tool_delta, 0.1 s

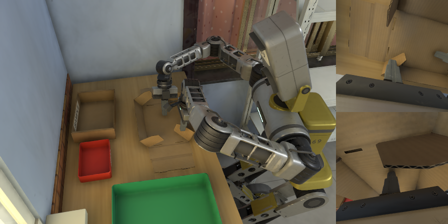R -25 923 971, -1 91 -43, 98 10 18, 0. L 52 869 824, -11 99 -3, -18 1 98, 0. Base. Camera 940, -1 69 73, 100 1 0

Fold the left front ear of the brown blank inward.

R507502513499501500501 L487525506499498500500 B500500500
